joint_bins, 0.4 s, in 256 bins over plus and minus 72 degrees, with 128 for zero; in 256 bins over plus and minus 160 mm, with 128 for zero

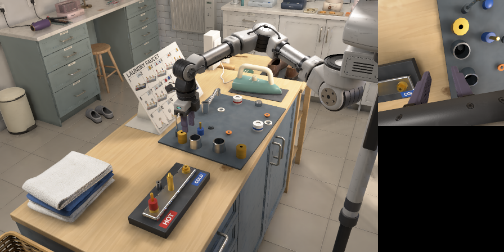R joints 28 107 -94 100 -74 84 67, 710 198 143, 0 -1 -100, 7 -100 1, 39. Torso joints 676. Base. Camera 106 1108 838, 46 -70 -54, -85 -52 -5

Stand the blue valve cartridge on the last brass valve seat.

150 124 125 131 123 124 109 91 128 128 128 128
